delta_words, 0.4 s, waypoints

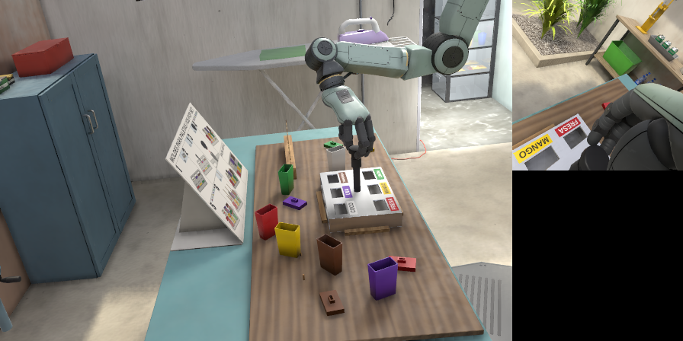R 196 541 1179, 1 100 0, 37 0 -93, 37, tips 19 28 148, 31 85 150, 8 83 150, -13 48 80. Base. Camera 724, -5 44 90, 99 12 0

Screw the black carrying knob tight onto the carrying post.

R right 0 cw 4 close 4t500501500i500494500m499499500r500500499 B500500500
